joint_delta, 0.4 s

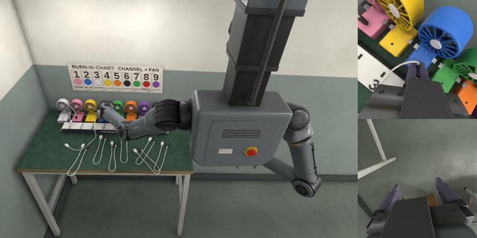R joints -25 26 -33 127 70 -97 -30, 219 -235 26, 0 0 -100, 0 -100 0, 94. L joints 30 29 16 44 -21 -47 23, 619 638 47, 48 25 -84, 46 -89 0, 11. Torso joints 498. Base. Camera -706 292 1133, 77 -9 -63, -6 -100 7

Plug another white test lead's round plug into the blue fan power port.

R501499499499500500500500 L501500500501503497502515 B500500500
